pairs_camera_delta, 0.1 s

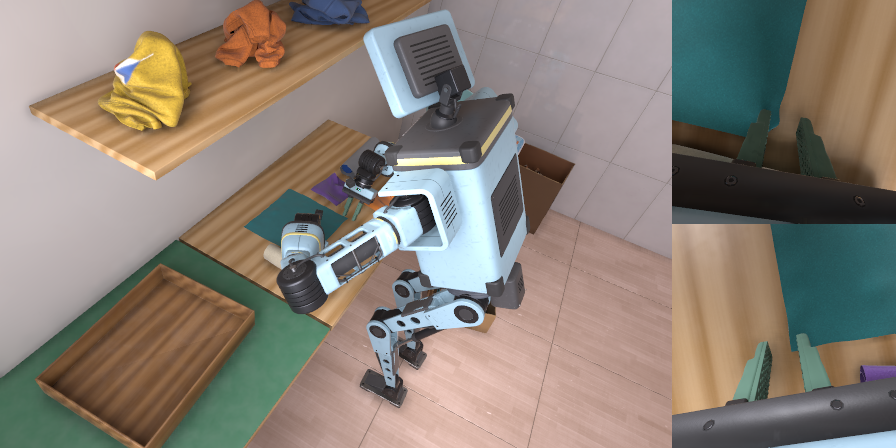R 50 -32 1660, -35 86 36, -85 -46 27, 27. L -79 101 1508, 2 47 88, 84 47 -27, 28. Base. Camera 1149, 10 -71 -69

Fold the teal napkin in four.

R: position x=+3 y=-5 z=-8 rotation rx=+1.6 ry=+1.0 rz=-0.1 grip=+3 | L: position x=+4 y=-4 z=-8 rotation rx=-1.6 ry=-0.7 rz=+0.4 grip=+4 | base forward=+0 left=+0 turn_left=+0.0
